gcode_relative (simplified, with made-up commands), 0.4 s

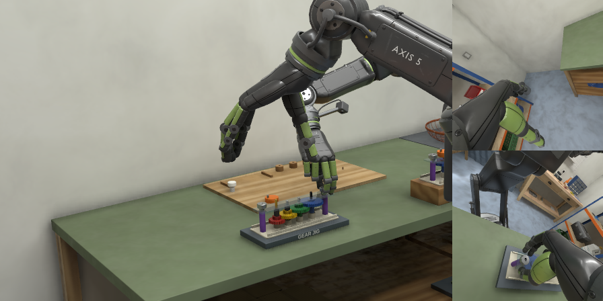R 400 -215 941, 0 0 -100, -55 83 0, 31, tips 15 24 124, 24 70 126, 6 70 125, -10 40 66, -21 39 59. L 313 475 1224, 0 0 -100, -100 0 0, 96, tips 15 12 123, 21 -106 124, 4 -106 125, -13 -107 122, -28 -104 102. Base. Camera 6 1472 1517, 34 -90 -26, -94 -34 -6

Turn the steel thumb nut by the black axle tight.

T1 G91 G1 X-0.6 Y1.6 Z0.4 A0.2 B-0.1 C14.8 S31.4
T2 G91 G1 X0.3 Y0.5 Z-0.2
